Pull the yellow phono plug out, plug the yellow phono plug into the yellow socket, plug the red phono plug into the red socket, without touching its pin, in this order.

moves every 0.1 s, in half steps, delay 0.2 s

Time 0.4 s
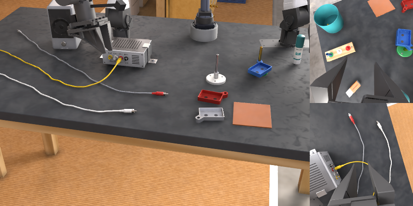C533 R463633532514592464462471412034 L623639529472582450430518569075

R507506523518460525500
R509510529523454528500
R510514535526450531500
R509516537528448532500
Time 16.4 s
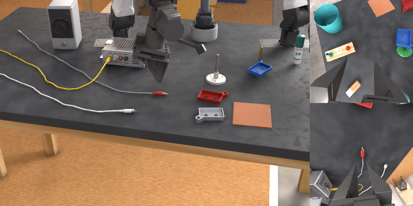C533 R506648512479596484502484401028 L623639529472582450430518569075

hold
hold
R500530492501502494500
R491556488503502495500
R488570491
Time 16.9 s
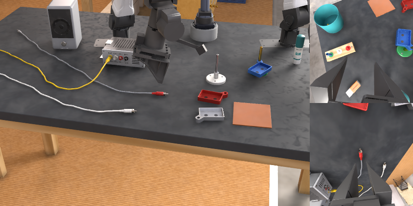C533 R506648512479596484501483401028 L623639529472582450430518569075

R491574496505502497500
R502570501
R517558504
R523548503
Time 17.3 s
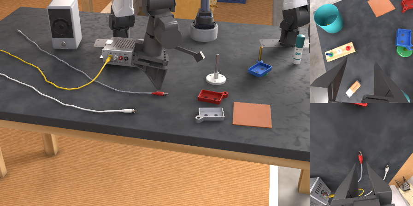C533 R504656512479597486499485401028 L623639529472582450430518569075

R521544501501500496500
R517540502
hold
R511528504503502497500
